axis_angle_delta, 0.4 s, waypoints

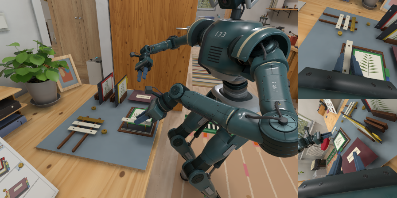R 403 -176 888, 27 80 -54, 56 -59 -59, 34. L 471 152 842, 66 -31 -68, -42 -91 0, 21. Base. Camera 559 716 1255, -19 -85 -48, -98 21 3

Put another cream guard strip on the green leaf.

right position: 2.4 -6.1 -0.6; rotation: -0.10 -0.94 0.33 20.6
left position: 0.0 0.0 0.0; gripper: 0.0
base: 0.0 0.0 0.0
